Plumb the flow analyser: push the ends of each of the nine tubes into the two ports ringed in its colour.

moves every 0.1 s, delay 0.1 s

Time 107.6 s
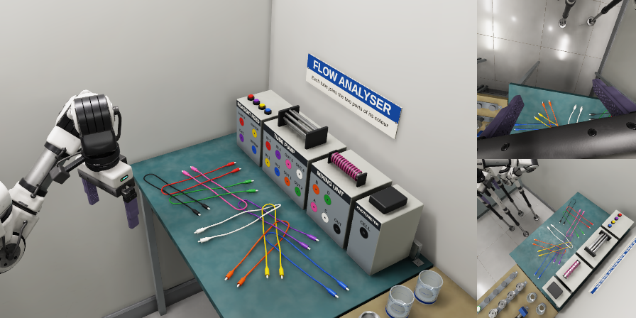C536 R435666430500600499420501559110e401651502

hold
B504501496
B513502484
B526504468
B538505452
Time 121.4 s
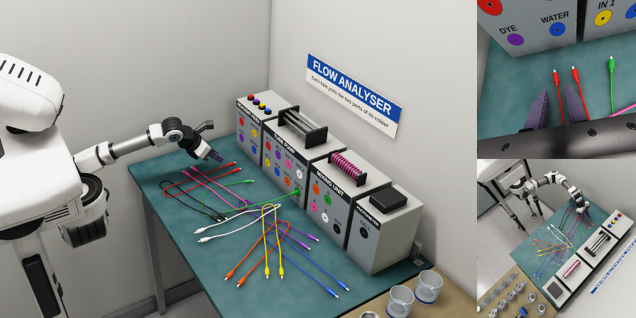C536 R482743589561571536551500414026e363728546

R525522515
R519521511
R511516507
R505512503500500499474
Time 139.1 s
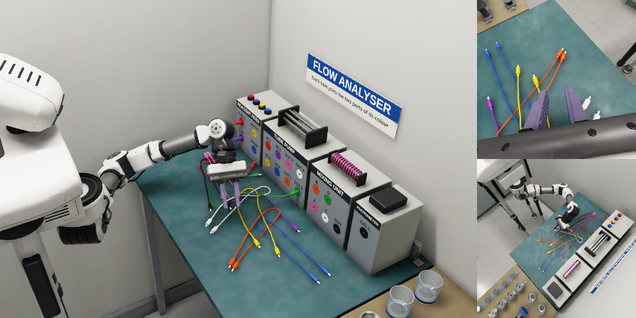C536 R495733507511572431401500484026e407729554

R507521457499531500500
R504527474499526500500e535501491
R501527488499519500500e519494496
R500517497499510500500e508494499
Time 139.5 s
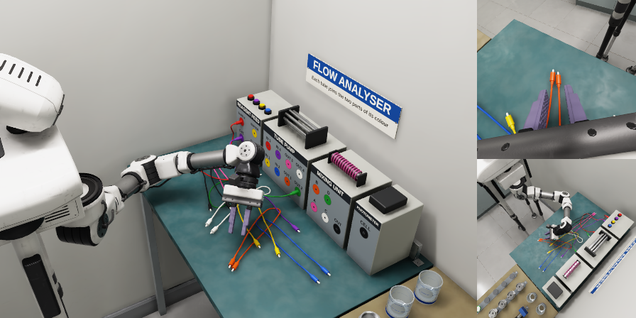C536 R498740489481571432404500527026e427729550

hold
R500501501
hold
R499500499501500502495
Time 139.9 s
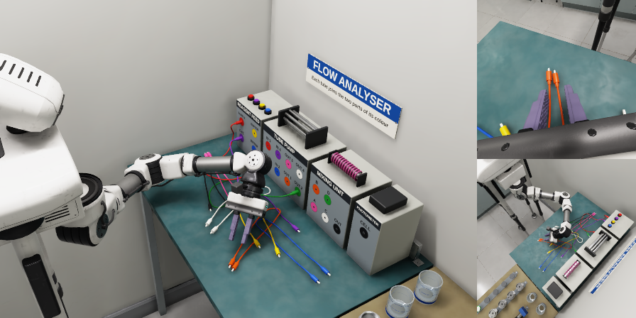C536 R498745488475570433407500536026e429728550

R496499493505500511500e511475502
R493499487509500521500e521462500
R491499484511499527500e527456496
R490501483510499527500e530465491
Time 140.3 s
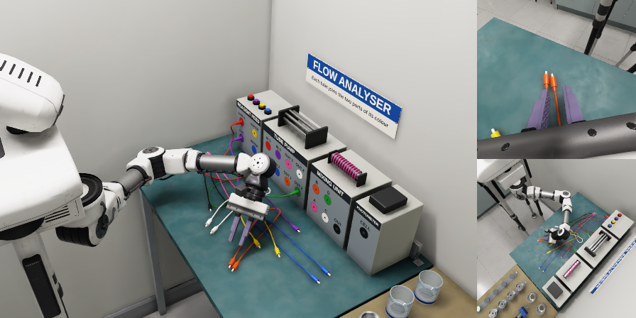C536 R496745486464570438408484535021e433720551

R491505486509500523500
R494509490507500517500
R497510494504500510500
R499510498501500503500
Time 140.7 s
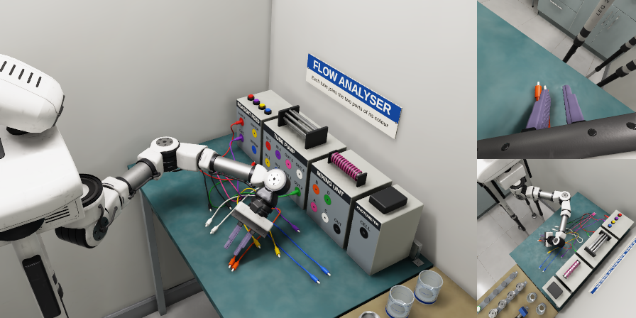C536 R493747480442562446419450530021e443711547

R501508499499500498500
R504506499498500495500
R506506498496500491500
R506507498495500486500
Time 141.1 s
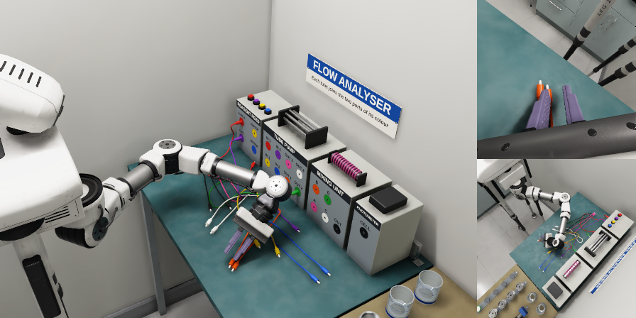C536 R493750479442561446419450530021e444713546

R502507499492500479500
R499507500490500473500
R497507500490500473500
R498506500492500478479
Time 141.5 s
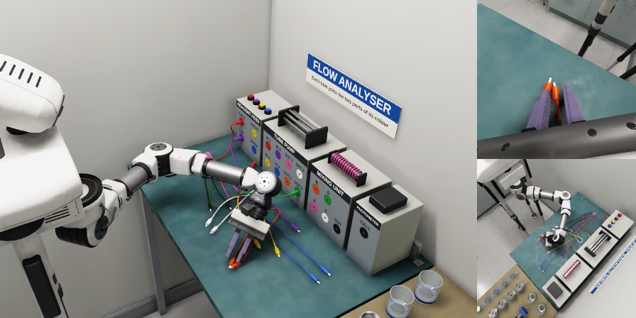C536 R495753479461569439409478534021e435718550

R499504499495500488500
hold
hold
R500500500500500500500
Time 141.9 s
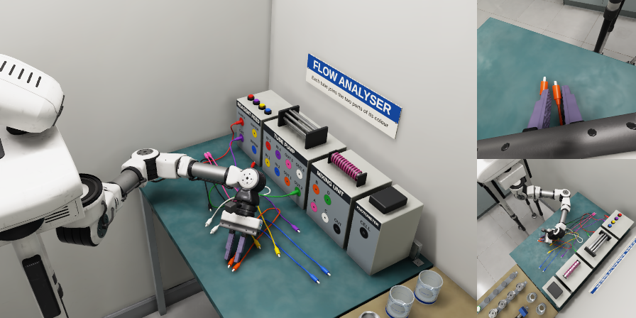C536 R494754478475571434406500535011e426724552

hold
hold
hold
R500485501500493500500
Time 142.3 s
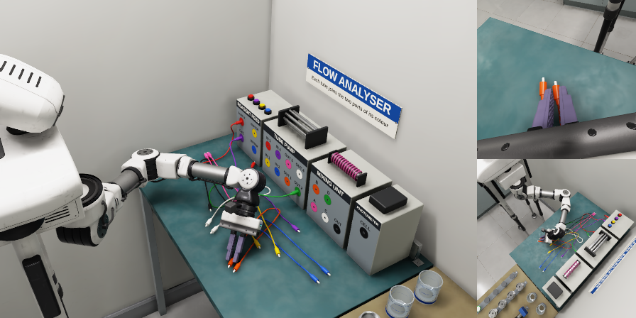C536 R494754478475571434406500535010e426724552

R501469502500486500500
R503460509500477500500
R506462516500470500500
R509472523500466500500e455483509
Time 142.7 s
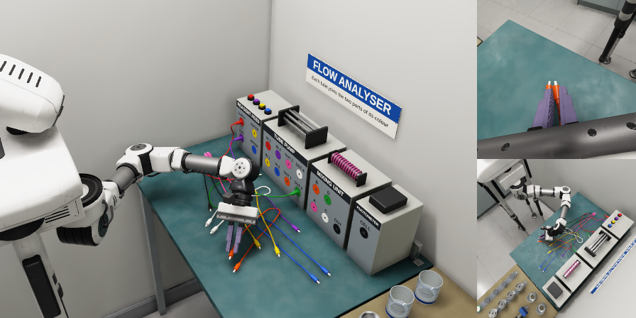C536 R495744480488571431401500517010e420720554

R510483528500466500500e455486506
R511492532499466499500e454490503
R511496534500466499500e455491501
R511499536500466500500
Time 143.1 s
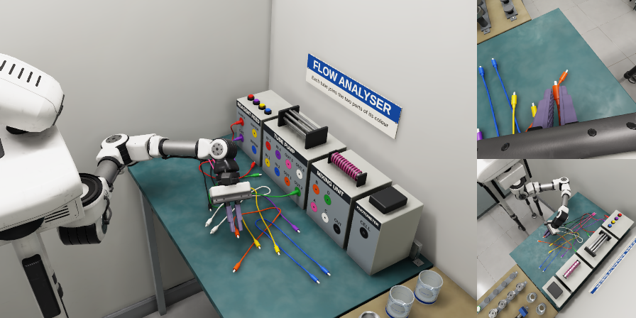C536 R499735491522571433405500469010e401714557

R511499536500466500500
R511500536500466500500
R511500536501466500500
R511499537501465500500
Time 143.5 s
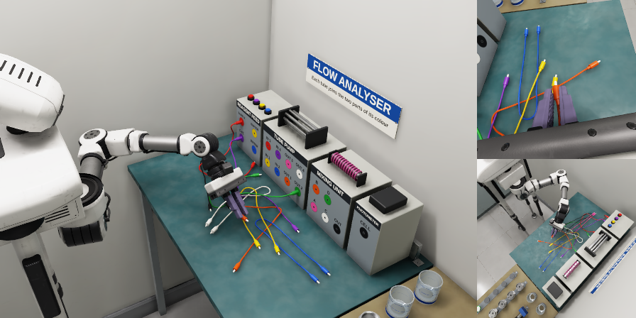C536 R503735506551571451431499428010e386708556

R510499537501465500500
R510499537500465500500
R510500537500466500500e499466495
R511500537500466499500e508472496
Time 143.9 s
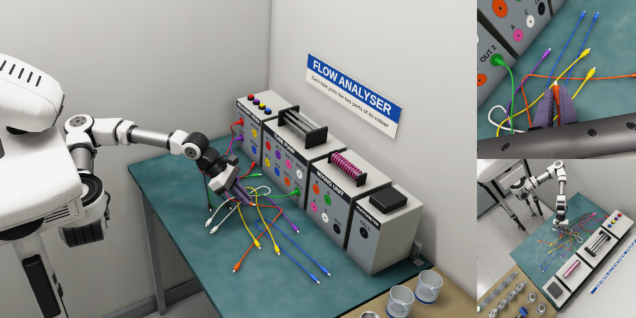C536 R507735521568571481474500404010e379693554

R513500537500465499500e519481499
R519501537500465500500
R525503536501466500500
R532504532501473500500
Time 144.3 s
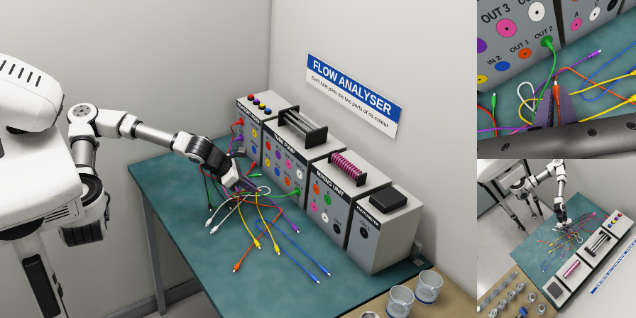C536 R513735536569571515521499402010e386685553

R535505526501480500500
R533507521500489500500
R528510516
R516513510
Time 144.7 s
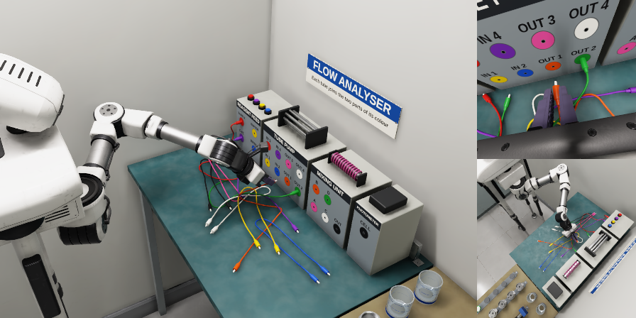C536 R527737547562571535549500413010e404686555

R506515503
R501510500
hold
hold
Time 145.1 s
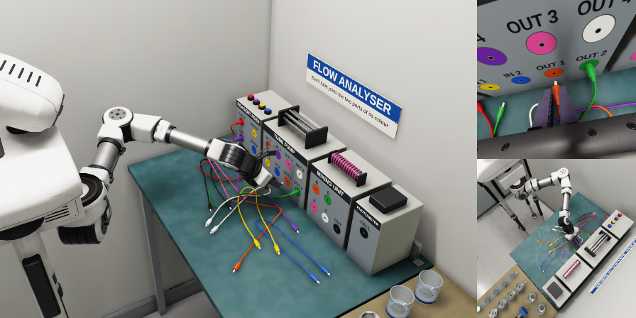C536 R531742550562571535549500413010e408690555

R501499501
R503499502500499501500
R506499503e506496499
R507500504e506497499
R508500505e506499499
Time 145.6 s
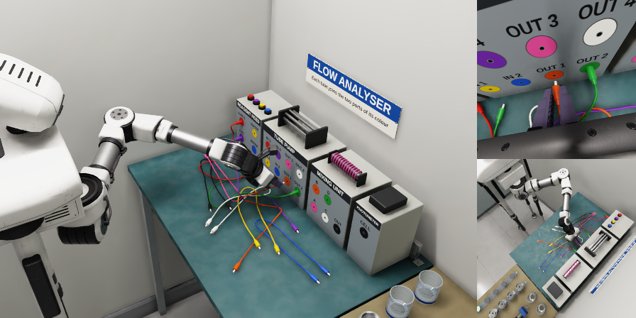C536 R532742551561571535550500413010e410689555

R508500504
R509500505501500499500
R511500506501500497500
R515500508502500496500
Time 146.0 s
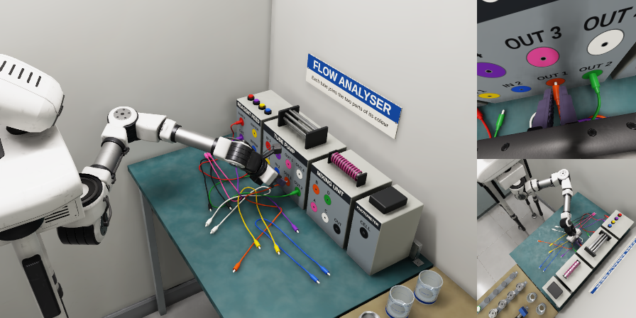C536 R535742552560571535550500413010e413689555

R517500509503500495500
R514500508
hold
R509500506501501497500
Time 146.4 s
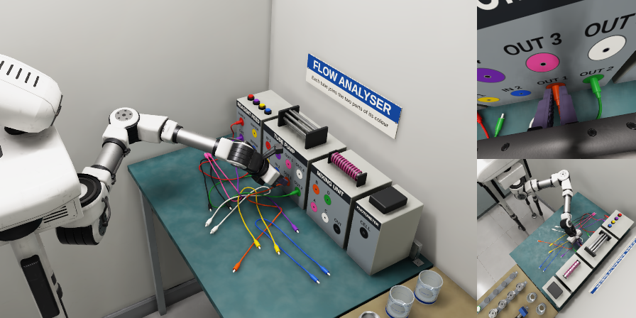C536 R536742553561570536550500414010e414690555

R506500504501501498500
R502500502500500499500
R499500500500500500500
R499500499
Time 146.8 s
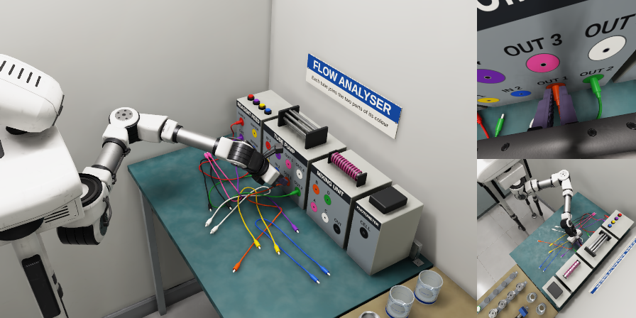C536 R536742553561571535550500413010e413690555

hold
hold
R499500499500500500513
hold
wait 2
